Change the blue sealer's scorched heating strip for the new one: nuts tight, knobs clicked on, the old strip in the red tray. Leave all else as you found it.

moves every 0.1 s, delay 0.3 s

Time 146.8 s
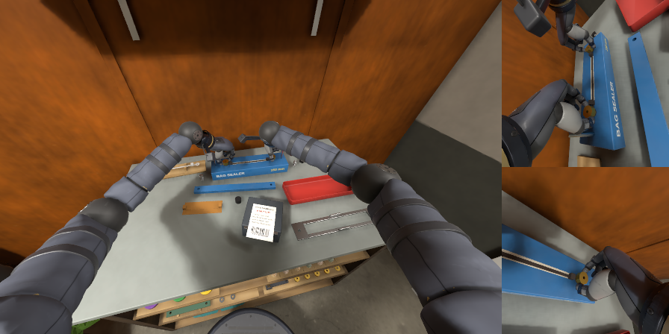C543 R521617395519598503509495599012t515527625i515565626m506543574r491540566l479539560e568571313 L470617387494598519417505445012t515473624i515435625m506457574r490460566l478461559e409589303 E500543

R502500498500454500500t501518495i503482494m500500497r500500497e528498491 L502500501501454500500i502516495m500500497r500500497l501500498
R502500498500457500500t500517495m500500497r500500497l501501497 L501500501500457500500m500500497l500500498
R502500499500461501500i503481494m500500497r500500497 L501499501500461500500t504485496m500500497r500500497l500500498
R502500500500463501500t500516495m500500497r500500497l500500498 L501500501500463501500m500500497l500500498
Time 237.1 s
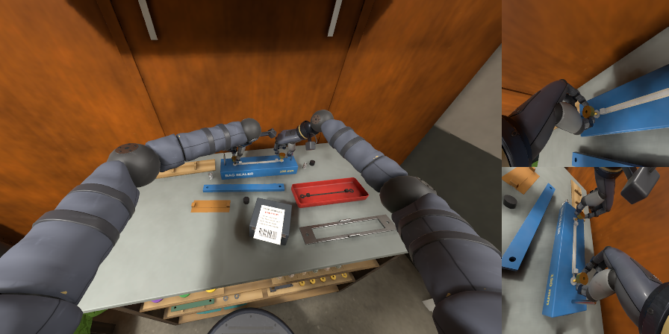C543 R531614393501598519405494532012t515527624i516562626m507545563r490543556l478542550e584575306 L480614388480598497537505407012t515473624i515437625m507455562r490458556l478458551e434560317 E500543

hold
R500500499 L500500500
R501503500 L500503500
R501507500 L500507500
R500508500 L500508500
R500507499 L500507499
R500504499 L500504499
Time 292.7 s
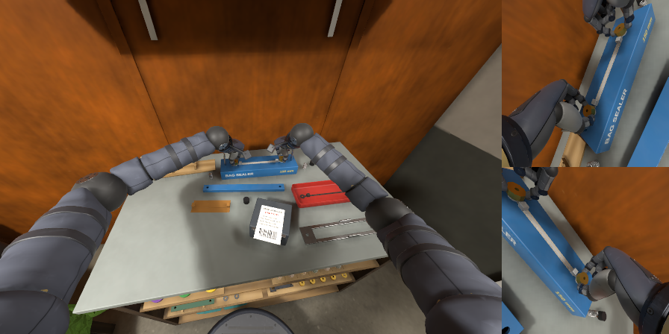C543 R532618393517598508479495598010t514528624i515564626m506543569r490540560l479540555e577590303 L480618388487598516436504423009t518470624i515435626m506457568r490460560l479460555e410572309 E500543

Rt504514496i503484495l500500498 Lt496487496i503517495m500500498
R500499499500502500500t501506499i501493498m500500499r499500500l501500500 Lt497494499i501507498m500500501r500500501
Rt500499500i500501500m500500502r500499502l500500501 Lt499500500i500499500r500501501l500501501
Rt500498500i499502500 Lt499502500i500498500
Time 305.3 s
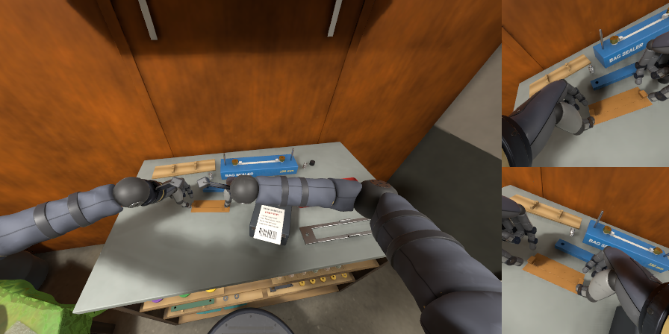C543 R475624342471596500500501600015t515525624i515568626m506544575r490540566l478539559e570577311 L441624341529596501507499400014t515474624i515432625m506457574r490460566l478461560e365570266 E500543

hold
hold
hold
R502509500500502500500 L502508502500502500500
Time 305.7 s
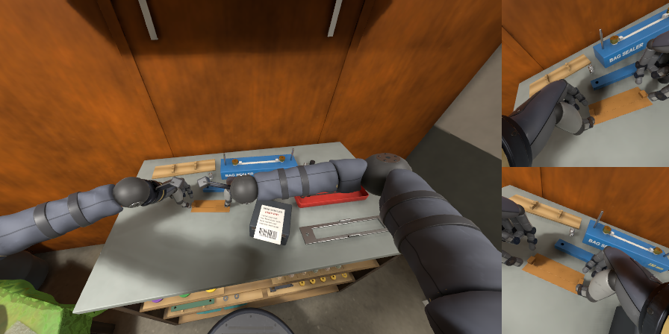C543 R475624342471596499500501600015t515525624i515568626m506544575r490540566l478539559e569564314 L441624341529596501507499400014t515474624i515432625m506457574r490460566l478461560e365570266 E500543

R503518500500504500500 L503517504500504500500
R502518500e498509499 L503518504
R501513500e499506499 L501514501
R500506500e498502500 L500507499
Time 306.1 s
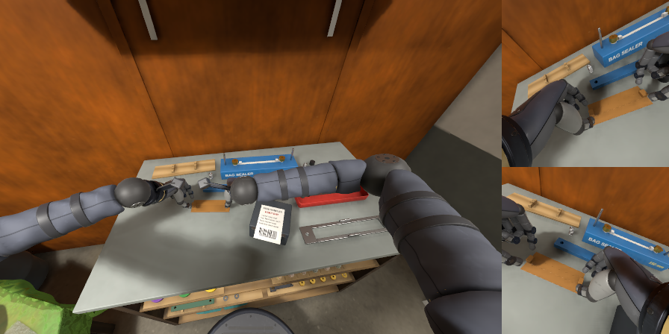C543 R476628342471596500503501600015t515525624i515568626m506544575r490540566l478539559e569567313 L442628342529596500504499400014t515474624i515432625m506457574r490460566l478461560e365571267 E500543

hold
hold
Rt500504500i500496500 Lt501496500i500503500
Rt500505500i500495500 Lt500495500i500504500
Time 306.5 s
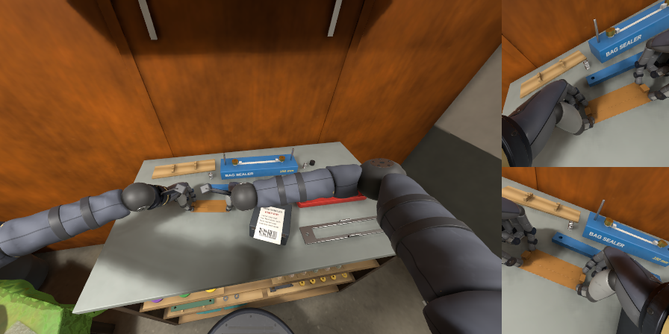C543 R476631342471596500504501600015t515526624i515568626m506544575r490540566l478539559e568568313 L442631342529596500503499400014t515474624i515432625m506456574r490460566l478461560e366572267 E500543

Rt500505500i500494500 Li500504500
Rt500505500i500494500 Lt500496500i500504500
Rt500504500i500494500 Lt500497500i500504500
Rt500504500i501493500 Lt500496500i500505500
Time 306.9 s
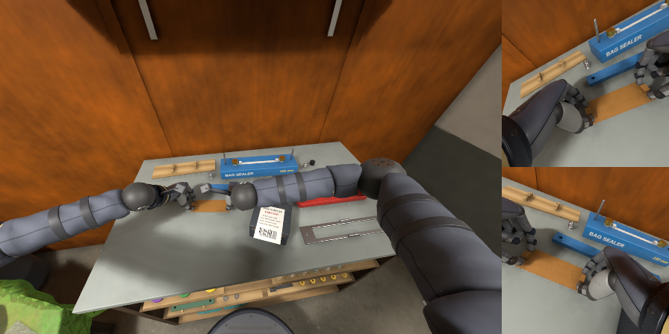C543 R476631342471596500504501600009t515530624i515564626m506543575r490540566l478539559e568568313 L442631342529596500503499400008t515470624i515436625m506457574r490460566l478461560e366572267 E500543

Rt500503499i501495499m500500499 Lt500496500i501505500
Rt501510497i502490496m500500497r500501498l500500499 Lt501497499i501504499l501500499
Rt502516494i503484493r500500497l501500497 Lt501490496i501510496m500500498r500500498l501500497
Rt502517494i503483493m500500497r500500497 Lt502484494i503515494m500500497r500500497
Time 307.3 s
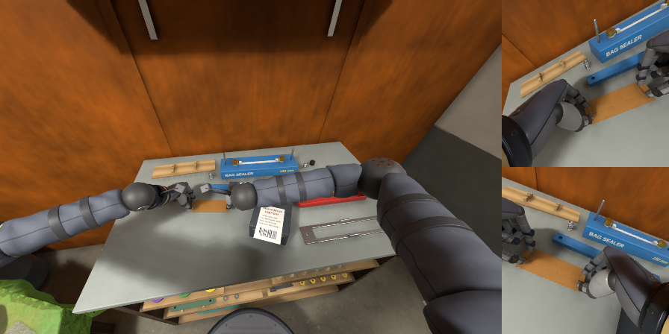C543 R476631342471596501504501600005t515532625i516560627m506544574r490540566l478539559e568568313 L442631342529596500503499400004t515467625i515439626m506457574r490460566l478461560e366572267 E500543

R500500500t501517494m500500497r500500497l501501497 L500499500t502483494m500500497r500500497l501500497
R500495500t501515495i502485494m500500497r500500497 L500494500i502515495m500500497r500500497l501500497
R500489500t501513496i502486495m500500497r500500497l500500498 L501488500m500500497r500500497
R500485500t501508498i501491498m500500497r500500497l500500498 L501486500i502515494m500500497r500500497l500500498
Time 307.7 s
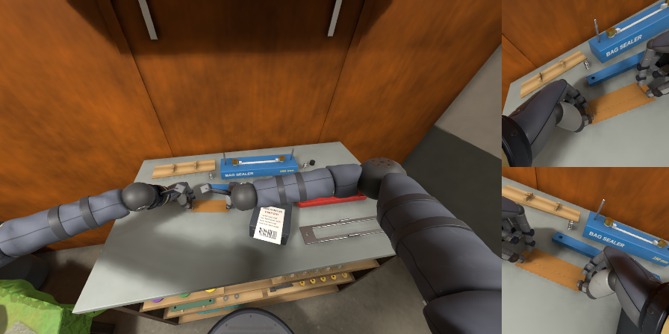C543 R476631342471596500504501600003t516533624i517559625m507544571r490540562l479540556e568568313 L442631342529596500503499400003t515466624i517441625m507456571r490460563l479461557e366572267 E500543

R500485500t500508498i500492498m500500497l500500498 L500486500m500500497r500500497l500500498e499492501
R500491500m500500497r500501498l500501498 L500491500
Ri501492497m500500497 Lm500500497r500499498l500499498
hold
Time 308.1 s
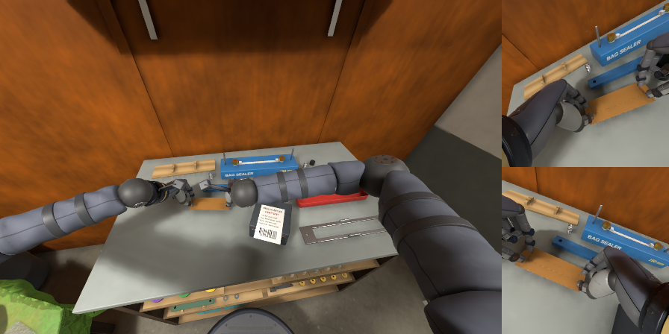C543 R476626342471596500504501600004t515533624i516559626m507544567r490540559l479540553e569565314 L442626342529596500503499400003t515466624i516441625m507456568r490461560l479461554e365570267 E500543

Rm500501499r500501499l500501499 Lm500500497r500499498
R501498501 L501499501
R505492505 L505492505m500499498r499499499l500499499
R510485511500499500500 L510485510
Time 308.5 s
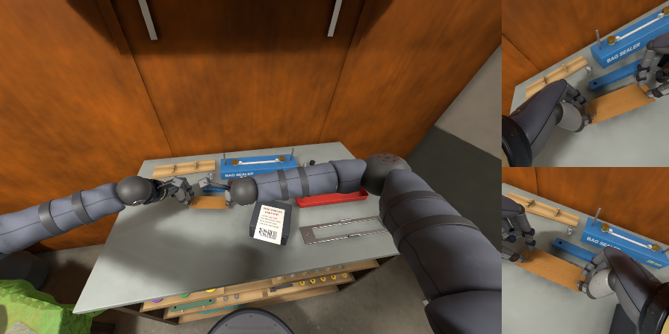C543 R476625342471596500504501600004t515533624i516559626m507544564r490541557l478541552e569565314 L442625342529596500503499400003t515466624i516441625m507456564r490460558l479460552e365570267 E500543

R516482517 L516482515500499500500
R519482522500498500500 L520483519500498500500r500498499
R522484524500498500500e518484496 L522483522
R522485525 L522485522500499500500
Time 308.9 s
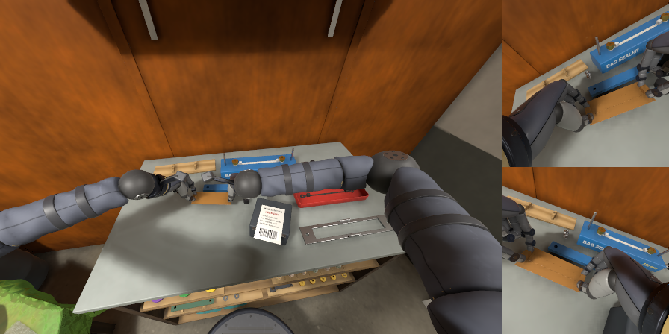C543 R480620346471596500503501600005t515533624i516559626m507545564r490542557l478542551e573562313 L446620346529596500504499400003t515466624i516441625m507455563r490459557l478459551e368570272 E500543

R522486525500498500500 L523486523500498500500
R523487525 L523487523
R523488525500498500500 L523489523500498500500e521497526
R523489525 L523489523
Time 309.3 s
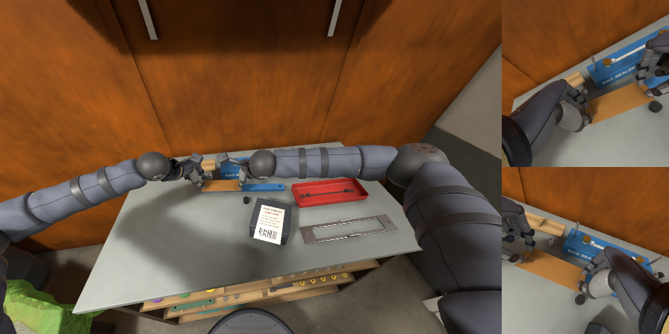C543 R490613357471596499500501600005t515533624i516559626m507545564r490542557l478542551e581556311 L455613356529596501506499400003t515466624i516441625m507455563r490457556l478459551e376572284 E500543

R523490526500499500500 L523490523501498499500
R523491526500498500500 L524491523501498499500
R524492526 L524492524500498500500
R524493526501498500500e506495497 L524493524500498500500e516498513
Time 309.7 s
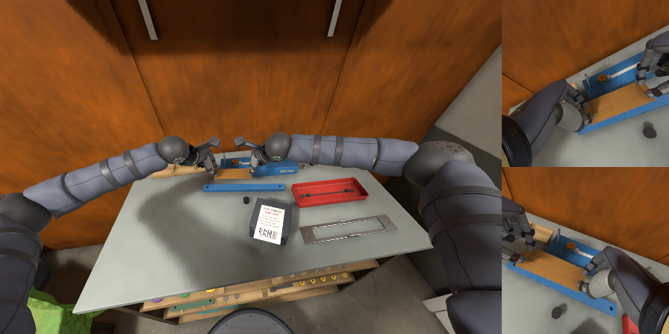C543 R500609368471596498498501600005t515533624i516559626m507545564r490542557l478542551e587553308 L465609366530595502509499400003t515466624i516441625m507455563r490457556l478459551e386571295 E500543

R524495526 L525495524e529497520
R524496526500498499500 L524497524500498500500
R524499526 L524500524500498500500
R523504526500498500500 L524504523501498500500
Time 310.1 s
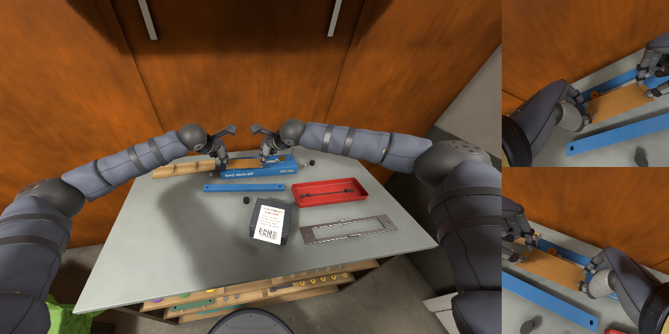C543 R510606379471596498495501600005t515533624i516559626m507545564r490542557l478542551e590552307 L476606376530595502511499401003t515466624i516441625m507455563r490457556l478459551e398570304 E500543

R520511523 L521511520501498500500
R516517518501499500500 L516516516
R509517510t502508498r499501499 L509517510500499500500
R503514504 L504514504
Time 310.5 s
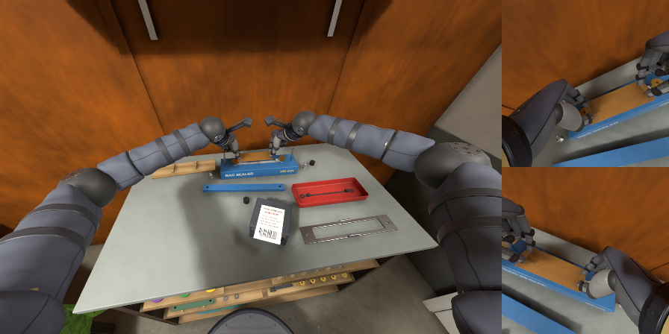C543 R520608390472596496492502600004t515533624i516559626m507545564r490542557l478542551e590554307 L486608386530595503514499401003t515466624i516441625m507455563r490457556l478459551e411571310 E500543

R500508501 L501508500
L500504499
R500501499
L500501500
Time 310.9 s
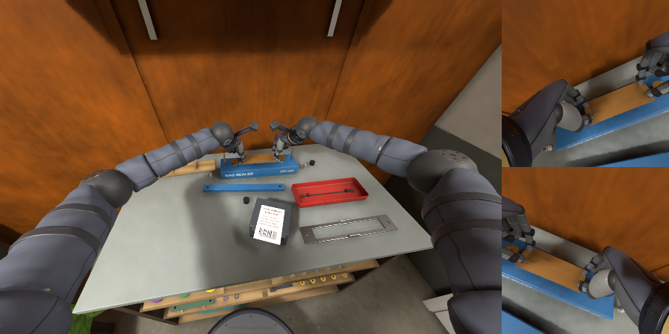C543 R523614393472596497492501600005t515533624i516559626m507545564r490542556l478542551e589558307 L489614389530595503515499401003t515466624i516441625m507455563r490457556l478459551e415573311 E500543

hold
hold
hold
R500502500 L500502500
R500505500500501500500 L500504501500501500500
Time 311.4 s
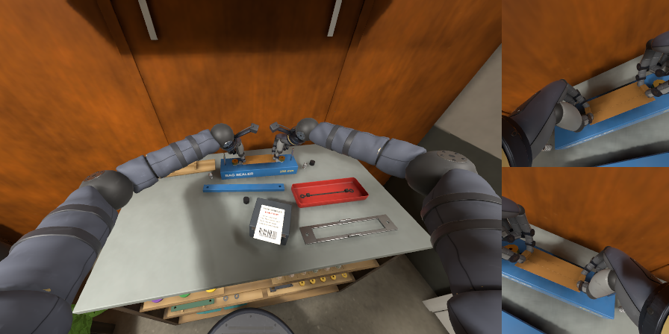C543 R523614393472596497492501600005t515533624i516559626m507545564r490542556l478542551e589558307 L489614389530595503515499401003t515466624i516441625m507455563r490457556l478459551e415574311 E500543

R500507499 L501507501
R500507499 L501507500
R500507500 L500507499
R500506500e499499500 L500506499
R500505500 L500505500
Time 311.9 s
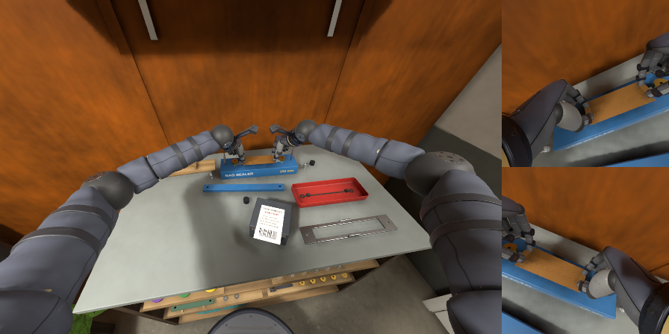C543 R523616392472596497493501600005t515533624i516559626m507545564r490542556l478542551e589559307 L489617389530595503514499401003t515466624i516441625m507455563r490457556l478459551e416575311 E500543

L500503500
hold
hold
Lt503484495
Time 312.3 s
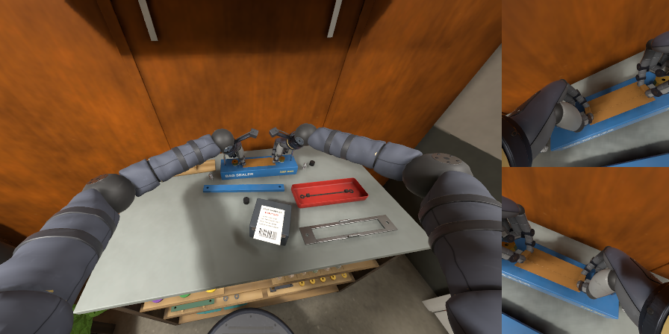C543 R523619393472596497493500600005t515533624i516559626m507545564r490542556l478542551e589560307 L489620389530595503514499401003t515466624i516441625m507455563r490457556l478459551e416576311 E500543

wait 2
Rt501504499i501496499 Lt501492498i501508498
Rt500499500i500499500 Lt499500500i500501500
Rt500498500i500501500 Lt500501500i500499500
Rt500497500i499503500 Lt500502500i500498500
Rt500497500i499504500 Lt500503500i500496500
Rt500495500i499507500m500500502r500499502l500499501 Lt500505500i500495500m500500502r500501502l500501502
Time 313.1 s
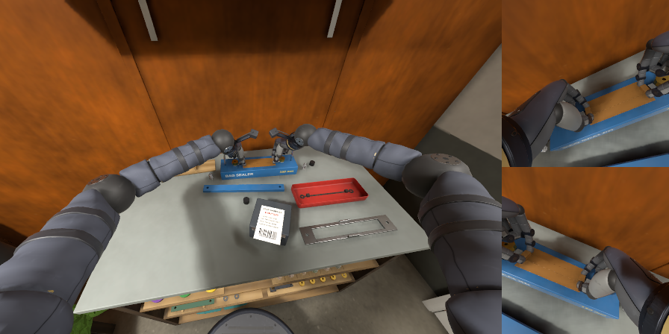C543 R523619393472596497493501600007t515531624i516560626m507545564r490542556l478542551e589560307 L489620389530595503514499401005t515468624i516439625m507455563r490457556l478459551e416576310 E500543

Rt500497500m500498504r500499504l500500503 Lt500506500i499495500m500503504r500503503l501503503
Rm500499503l501498505 Lm500500506r500502506l500502505
Rm500498505r500499506l500499503 Lt500502500m500500506r500501504
Rl501498503 Lm500500505l500500502
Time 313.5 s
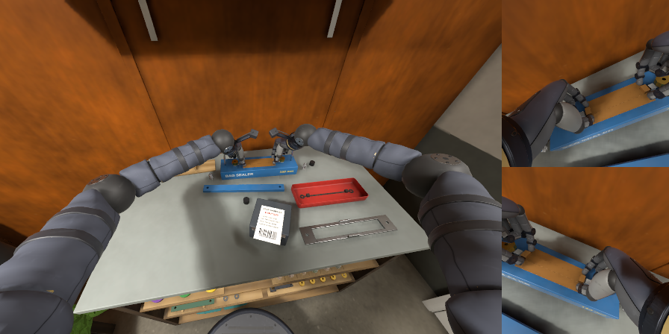C543 R523619393472596497493501600014t515526624i515566626m507544566r490541558l478541553e589560307 L489620389530595503514499401012t515473624i516434625m507456565r490459558l478460553e416576310 E500543

R500495499m500499504r500499504l501499503 L500498500i500499500m499500505r500500502l501500502
R501485498r500500502 L500495500m499501503r500500502
R506478492500500499500m499500502r500500502l500500502 L500491500m500500502r500500502l501500502
R512477484500500498500m499501502 L499487499r500500502l500500502
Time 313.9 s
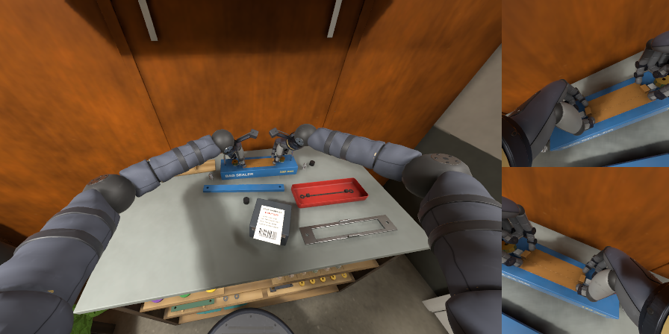C543 R523619392472596497493501600014t515526624i515568626m507542571r490540564l479539557e589560307 L489620389530595503514499401015t515475624i515432625m507457572r490460562l478461557e416576310 E500543

R519481475500499497500 L497484499m500499501r500500502
R525485467500499496500 L493482499r500500502e491490500
R529491461500499496500m500501501e536489474 L489482499e488489499
R530495460500498496500e535489471 L487482498
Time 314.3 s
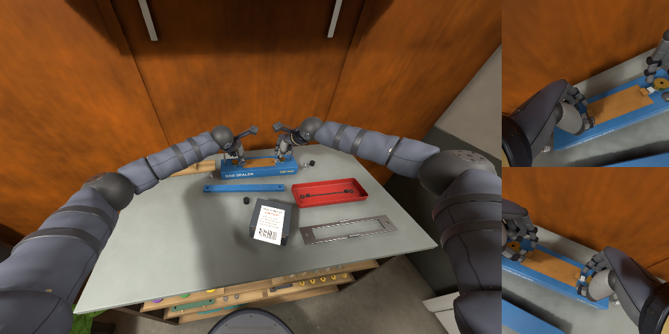C543 R528610386475597498492500600015t515526624i515568626m506542573r490540566l478539559e597555303 L488615389530595503514499401015t515475624i515432625m506457574r490460565l478461559e415574311 E500543

R531498459500498496500 L486481498
R531501459500499495500 L485482498
R531503459500499495500 L484483498
R531505459500498495500 L484484498
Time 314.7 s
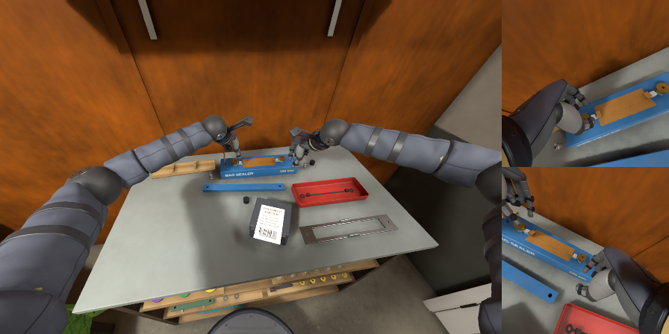C543 R541606369481598498490500600015t515526624i515568626m506543574r490540566l478539559e612550290 L483606388530595503514499401015t515475624i515432625m506456574r490460566l478461560e410569310 E500543

R531506459500498496500 L483484498
R530507459500499496500 L483484498
R530509460500499496500 L483486499
R530510461500499495500 L485488498
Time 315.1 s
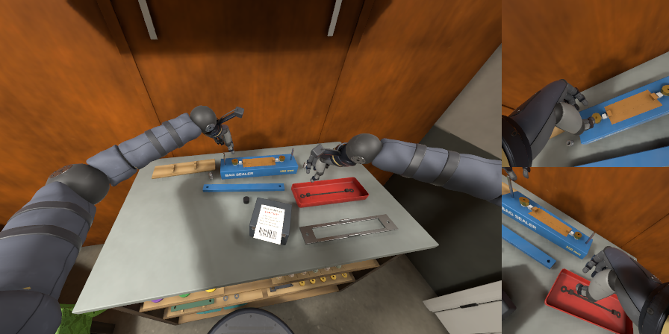C543 R555608351488599499489500599015t515526624i515568626m506543574r490540566l478539559e624551274 L476599388530595503514499401015t515475624i515432625m506456574r490460566l478461560e405566309 E500543

R529512461500499495500 L486489498
R529514461500499496500 L487490499
R527517463500499496500 L489492499e491494495
R524519468500499496500 L491494499
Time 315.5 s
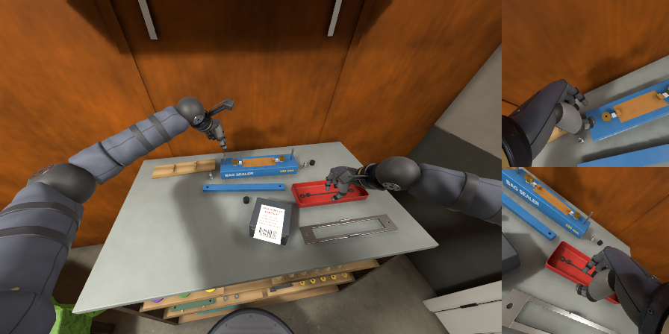C543 R568612334495600500487500599015t515526624i515568626m506543574r490540566l478539559e632553254 L469593387530595503514499401015t515475624i515432625m506456574r490460566l478461560e400564307 E500543

R517518477 L492497499
R509516488500499499500 L495500500
R504511496 L497501500
R502506499
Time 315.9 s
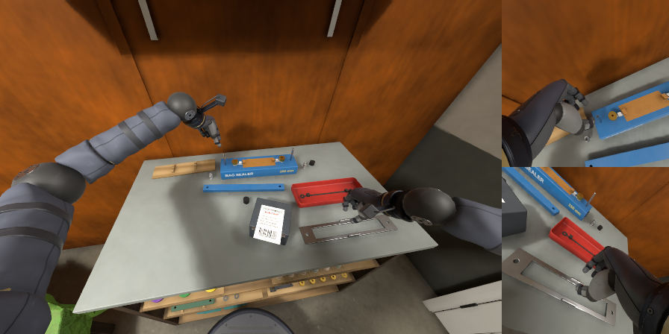C543 R578620320499600500486500599015t515526624i515568626m506543574r490540566l478539559e634554237 L465591387530595503514499401015t515475624i515432625m506456574r490460566l478461560e397562305 E500543

R500503499 L499500500
hold
hold
hold
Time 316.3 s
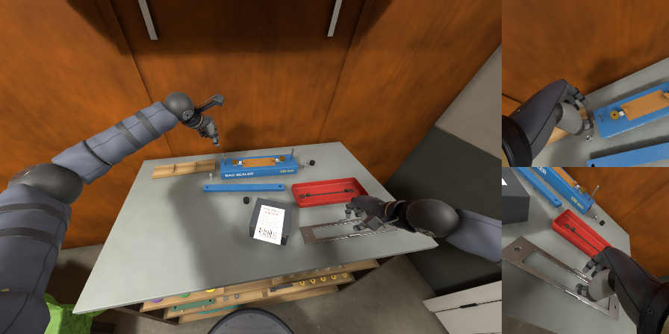C543 R579623318500600500486500599015t515526624i515568626m506543574r490540566l478539559e634554235 L464591386530595503514499401015t515475624i515432625m506456574r490460566l478461560e396562305 E500543

Lt500501501i500499501m500500501
Lt500509502i501489502m499499512
Lt500522502i503477502m498486535
Lt500531499i506470499m498463546
Lt500527497i505476497m499443535
Li505486496m502453514
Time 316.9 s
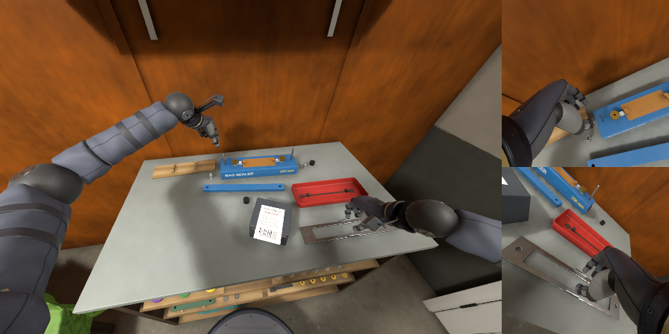C543 R579624318500600500486500599015t515526624i515568626m506543574r490540566l478539559e634554235 L464591387530595503514499401025t515480626i516424627m506457583r490460566l478461560e396562305 E500543

Lt500507498i503495498m502473501
hold
hold
hold
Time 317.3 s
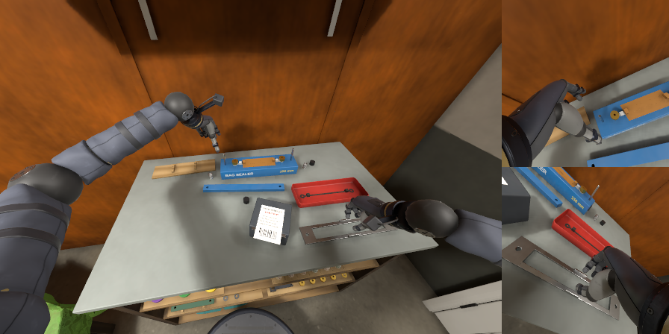C543 R579624318500600500486500599015t515526624i515568626m506543574r490540566l478539559e634554235 L464591387530595503514499401096t515510624i522397625m505399626r490460566l478461560e396562305 E500543

Rt500499500i500502500m500500501
Rt500491502i501511502m499501512
Rt500478502i504524502m499511532
Rt500469499i504528499m498540546
Rt500472497i507524496m501559536
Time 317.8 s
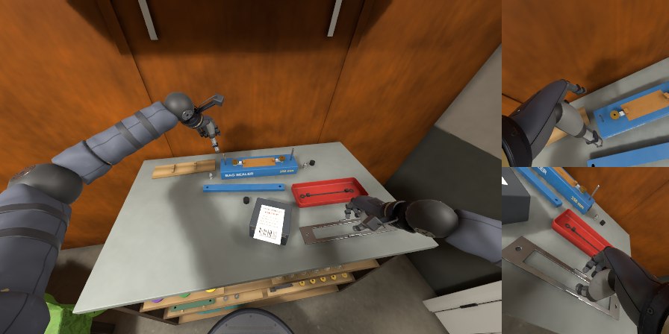C543 R579624318500600500486500599019t515523625i515572627m506543578r490540566l478539559e634554235 L464591387530595503514499401096t515512623i523399626m506394625r490460566l478461560e396562305 E500543

Ri506513497m501545516
Rm502526502
hold
hold
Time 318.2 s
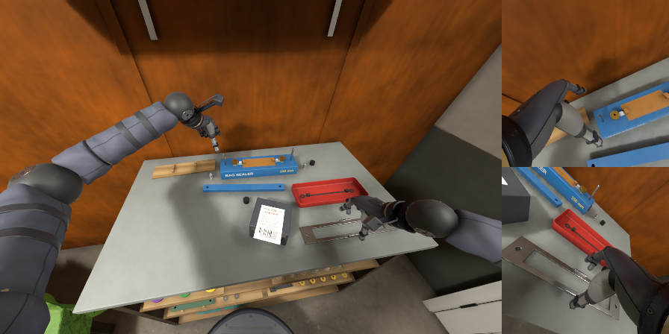C543 R579624318500600500486500599095t515490624i522602625m506597626r490540566l478539559e634554235 L464591387530595503514499401096t515512623i523399626m506394625r490460566l478461560e396562305 E500543

hold
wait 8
R502510498t500504501i500497501m500499499 Lt500499500i500499499m500502500
R503519497500501500500t500510501i500488501m500490499 Lt500496501i500502499m500506500
R501519498i500488501m500489500 Lt500493501i500501499
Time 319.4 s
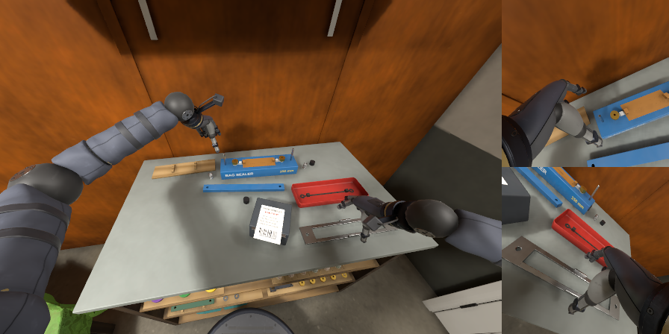C543 R579624318500600500486500599096t515488623i524605624m507606626r490540566l478539559e634554235 L464591387530595503514499401096t515512623i523399626m506394625r490460566l478461560e396562305 E500543

R500514499t500506500i500496499m500494500 Li501501499m501505500
R500507500t500505500i500498499m500495500 Lt500494501
Rt500506501i500498500r500500499 Lt500499500i500501500
Rt500502500i500498500r501500500
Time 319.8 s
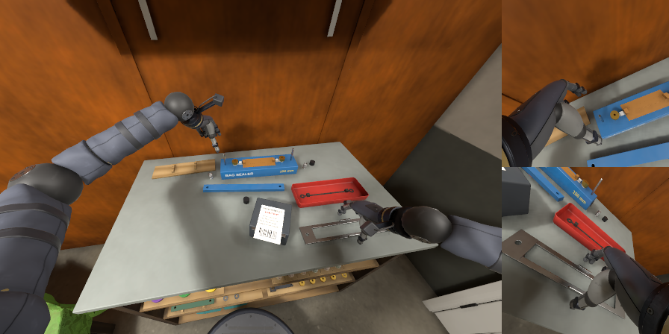C543 R579630318500600500486500599083t515498624i524593626m507596625r490540566l478539559e634555237 L464591387530595503514499401091t515506624i523401625m506399625r490460566l478461560e396562305 E500543

Rt500502500i500497500m500496500r501500500
Rt500504500i500497500m500498500r500500499
Rt500503500i500496500m500497500r499500500
Rt500505500i500494500m500495500
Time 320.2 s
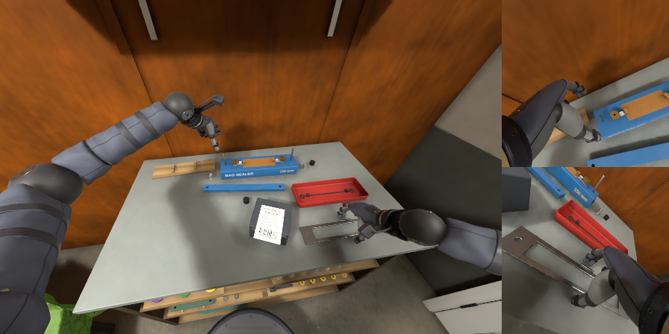C543 R580631318500600500486500599075t515502624i524592625m507593625r490540566l478539559e634555237 L464591387530595503514499401087t515504624i524402625m507401625r490460566l478461560e396562305 E500543

Rt500504500i500494500m500495500
Rt500504500i500494500m500495500
Rt500504500i500495500m500495500
Rt500504500i500495500m500495500
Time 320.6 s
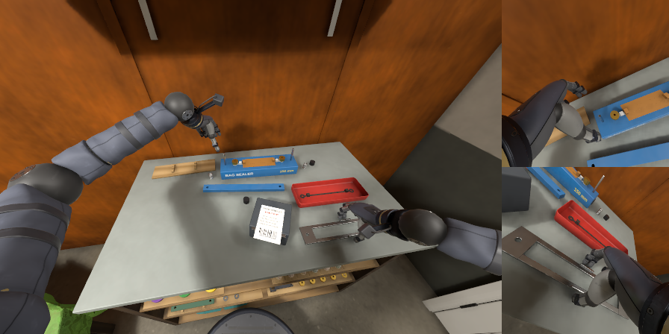C543 R580631318500600500486500599065t515507624i524586625m506588625r490540566l478539559e634555237 L464591387530595503514499401087t515504624i523402625m507401625r490460566l478461560e396562305 E500543

Rt500504500i500500501m500495500
Rt500499500i500501500m500495500
Rt500503500i500498500m500499500
Rt501510499i499494499m500497499r500500498l501500499
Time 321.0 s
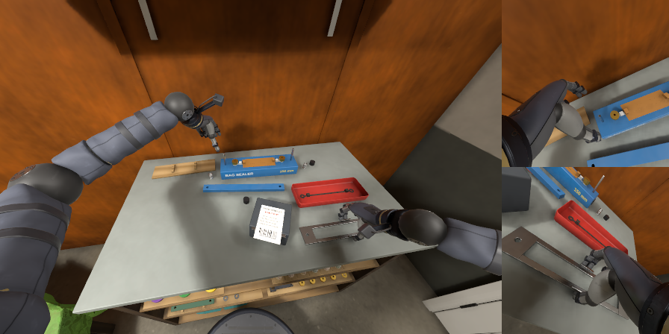C543 R580631318500600500486500599056t515510624i524581626m506581625r490540566l478539559e634555237 L464591387530595503514499401087t515504624i523402625m507401625r490460566l478461560e396562305 E500543

Rt501517498i499491499m500494498r500500497l501500497
Rt501518498m500492498
R500499500t501519498i499490499m500491499r500500497l501500497
R500493500r500500497
R500485500l501501498
